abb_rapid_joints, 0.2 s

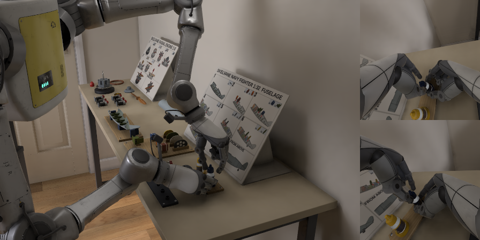R joints 11 16 -61 99 -44 -55 144, 546 48 28, 52 70 -50, 80 -60 -1, 8, tips 16 33 134, 18 67 136, 7 48 68, -11 46 60. L joints 96 37 -136 118 7 -45 133, 554 51 68, 0 -2 -100, -93 38 0, 14, tips 15 -29 134, 16 -72 135, 6 -47 80, -11 -44 71. Torso joints 789. Base. Camera 561 -902 597, -10 92 -37, 100 10 -2
T_ROB_R: MoveAbsJ [11.4,16.0,-60.9,98.6,-43.8,-55.2,144.1], vmax, fine, tool0;
T_ROB_R: g_MoveTo 8.2;
T_ROB_R: Set_thumb [15.7,33.2,133.8];
T_ROB_R: Set_index [17.6,66.9,135.5];
T_ROB_R: Set_middle [6.9,48.2,67.6];
T_ROB_R: Set_ring [-10.8,46.2,60.0];
T_ROB_L: MoveAbsJ [96.4,37.1,-136.0,117.6,7.1,-44.6,132.9], vmax, fine, tool0;
T_ROB_L: g_MoveTo 14.4;
T_ROB_L: Set_thumb [14.9,-28.7,134.3];
T_ROB_L: Set_index [16.2,-72.1,135.2];
T_ROB_L: Set_middle [6.5,-46.6,79.8];
T_ROB_L: Set_ring [-10.7,-43.7,71.0];
Set_torso [789.1];
Set_base [0.0,0.0,0.0];

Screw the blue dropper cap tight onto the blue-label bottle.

T_ROB_R: MoveAbsJ [11.5,16.0,-60.9,98.3,-43.8,-55.2,144.0], vmax, fine, tool0;
T_ROB_R: g_MoveTo 0.0;
T_ROB_R: Set_thumb [18.7,54.0,126.8];
T_ROB_R: Set_index [20.6,46.5,127.3];
T_ROB_R: Set_middle [6.8,48.3,67.6];
T_ROB_R: Set_ring [-10.8,45.4,60.6];
T_ROB_L: MoveAbsJ [90.0,34.5,-124.2,121.2,28.2,-69.3,138.3], vmax, fine, tool0;
T_ROB_L: g_MoveTo 12.8;
T_ROB_L: Set_thumb [15.5,-30.3,134.2];
T_ROB_L: Set_index [15.9,-71.6,135.1];
T_ROB_L: Set_middle [6.3,-46.5,79.8];
T_ROB_L: Set_ring [-10.7,-43.5,70.9];
